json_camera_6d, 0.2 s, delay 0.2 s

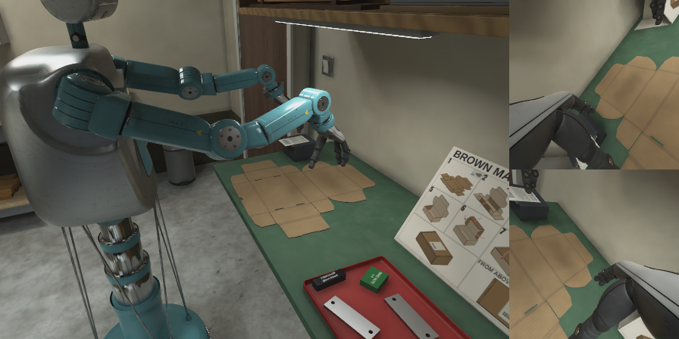R 223 -20 1048, -10 92 38, 86 -11 49, 96, tips 15 -12 123, 21 106 124, 4 106 125. L 121 -162 1332, -12 89 44, -99 -6 -15, 96, tips 15 12 123, 21 -102 125, 4 -107 125. Base. Camera 1496, -5 -89 -46
{"right": {"position": [0.223, -0.020, 1.048], "rotation": [-0.493, -0.377, 0.784, 0.864, -0.108, 0.492], "gripper": 0.096, "thumb": [0.015, -0.012, 0.123], "index": [0.021, 0.106, 0.124], "middle": [0.004, 0.106, 0.125]}, "left": {"position": [0.121, -0.162, 1.332], "rotation": [0.103, 0.448, -0.888, -0.987, -0.063, -0.146], "gripper": 0.096, "thumb": [0.015, 0.012, 0.123], "index": [0.021, -0.102, 0.125], "middle": [0.004, -0.107, 0.125]}, "base": [0.000, 0.000, 0.000]}

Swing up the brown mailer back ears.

{"right": {"position": [0.225, 0.015, 1.066], "rotation": [-0.493, -0.372, 0.787, 0.864, -0.101, 0.493], "gripper": 0.096, "thumb": [0.015, -0.013, 0.123], "index": [0.021, 0.106, 0.124], "middle": [0.004, 0.106, 0.125]}, "left": {"position": [0.124, -0.126, 1.350], "rotation": [0.103, 0.447, -0.888, -0.987, -0.064, -0.146], "gripper": 0.096, "thumb": [0.015, 0.012, 0.123], "index": [0.021, -0.106, 0.124], "middle": [0.004, -0.106, 0.125]}, "base": [0.000, 0.000, 0.000]}
